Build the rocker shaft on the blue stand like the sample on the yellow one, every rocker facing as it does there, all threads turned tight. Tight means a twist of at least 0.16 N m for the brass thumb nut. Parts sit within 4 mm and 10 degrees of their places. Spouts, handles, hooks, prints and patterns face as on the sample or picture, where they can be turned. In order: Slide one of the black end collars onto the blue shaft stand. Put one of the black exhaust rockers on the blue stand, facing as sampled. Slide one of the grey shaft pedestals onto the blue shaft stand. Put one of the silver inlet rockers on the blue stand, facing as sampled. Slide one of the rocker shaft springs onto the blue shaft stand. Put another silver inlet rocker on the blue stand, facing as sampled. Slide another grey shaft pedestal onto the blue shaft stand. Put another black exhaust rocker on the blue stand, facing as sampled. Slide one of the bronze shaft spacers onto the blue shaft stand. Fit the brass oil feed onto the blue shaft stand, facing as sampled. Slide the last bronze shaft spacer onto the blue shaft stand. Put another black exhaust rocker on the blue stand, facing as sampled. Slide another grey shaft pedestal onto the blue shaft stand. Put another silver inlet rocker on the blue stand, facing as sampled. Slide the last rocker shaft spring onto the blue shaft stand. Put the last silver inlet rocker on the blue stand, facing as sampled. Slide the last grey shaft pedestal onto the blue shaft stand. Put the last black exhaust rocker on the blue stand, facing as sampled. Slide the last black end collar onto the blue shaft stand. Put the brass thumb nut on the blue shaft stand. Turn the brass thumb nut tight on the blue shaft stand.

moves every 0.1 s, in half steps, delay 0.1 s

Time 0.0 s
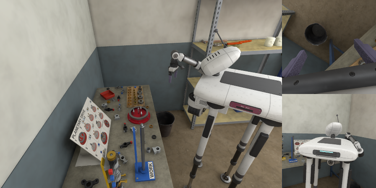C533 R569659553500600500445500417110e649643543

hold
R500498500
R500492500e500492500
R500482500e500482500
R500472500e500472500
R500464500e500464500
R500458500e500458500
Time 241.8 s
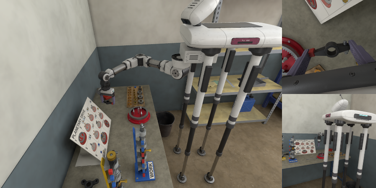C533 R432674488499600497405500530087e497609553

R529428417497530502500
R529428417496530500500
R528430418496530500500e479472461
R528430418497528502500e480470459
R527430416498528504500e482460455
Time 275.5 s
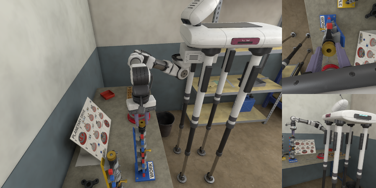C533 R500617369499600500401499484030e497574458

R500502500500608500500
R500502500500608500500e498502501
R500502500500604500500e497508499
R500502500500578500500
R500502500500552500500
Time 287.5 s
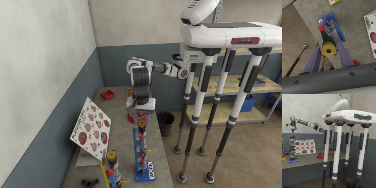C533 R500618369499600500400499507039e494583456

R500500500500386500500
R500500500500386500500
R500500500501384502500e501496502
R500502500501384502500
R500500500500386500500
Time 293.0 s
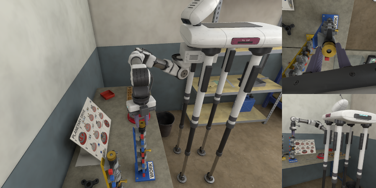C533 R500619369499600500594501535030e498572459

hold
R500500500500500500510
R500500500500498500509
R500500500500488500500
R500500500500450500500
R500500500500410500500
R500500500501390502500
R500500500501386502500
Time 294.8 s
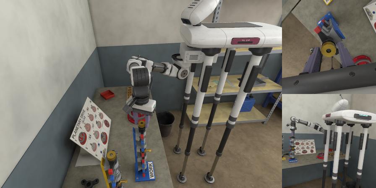C533 R500619369499600500404499528039e494582456

R500500500500386500500
R500500500500386500500
R500500500500384500500
R500500500500384500500
R500500500500386500500e501494502
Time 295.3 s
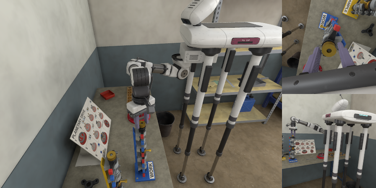C533 R500619369499600500427499431039e494585456

R500500500501386502500
R500500500501386502500
R500500500500386500500
R500500500500386500500e499498503
R498500501500384500500e502488503
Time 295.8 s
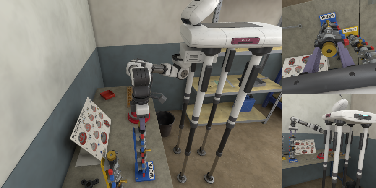C533 R500619369499600500521500402039e494586455

R500500500501384502500
R500500500501386502500
R500500500500386500500
R500500500500394500460
R500500500500434500500
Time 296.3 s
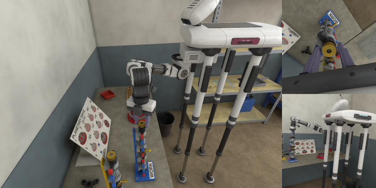C533 R500619369499600500597501477039e493587455

R500500500501484502500
R500500500500544500500
R500500500500588500500
R500500500500610500500
R500500500500616500500
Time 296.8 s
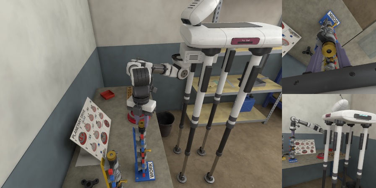C533 R500619369498600500580501440030e494585456

R500500500499616498500
R500500500499616498500
R500500500499614498500
R500500500500614500500
R498500501500614500500
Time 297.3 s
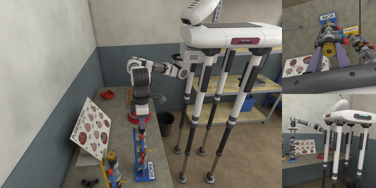C533 R500619369499600500499500400030e494583456

R498500501498616501500
R498500501498616501500
R500500500500614500500
R500500500500614500500
R500500500500616500500
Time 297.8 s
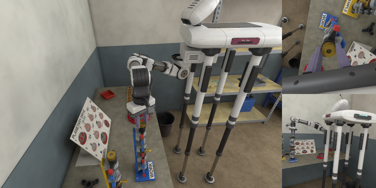C533 R500619369499600500413499450030e496578457

R500500500500616500500
R500500500500614500500
R501500502500614500500e498500501
R501500502500614500500
R501500502499616498500
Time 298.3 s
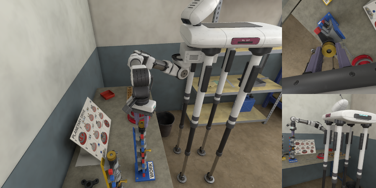C533 R500619369499600500413499549030e497575458

R501500502499616498500e498504501
R501500502500614500500e496510500
R500500500500614500500
R500500500499614498500e498502501
R500500500497616499500e497504499
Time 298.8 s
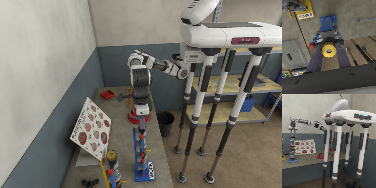C533 R500619369499600501498499600030e497574458

R500500500499616498500
R500500500500614500500
R502500499498614501500
R502500499500608500500
R500500500500570500500
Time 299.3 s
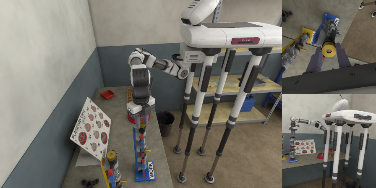C533 R500619369499600500585501553030e498572459

hold
hold
hold
R502500499500498500510
R502500499500488500509
R500500500500450500500
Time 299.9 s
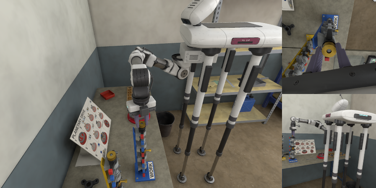C533 R500619369499600500594501535030e499570459

R500500500500410500500
R500500500500390500500
R500500500500386500500
R500500500501386502500
R500500500501386502500
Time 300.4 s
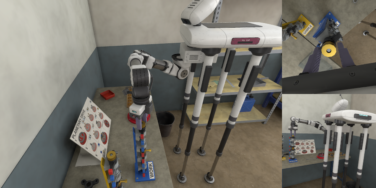C533 R500619369499600500526500596039e497575458

R500500500500386500500
R498502501500386500500
R498500501500386500500
R500500500500386500500
R502500499500386500500
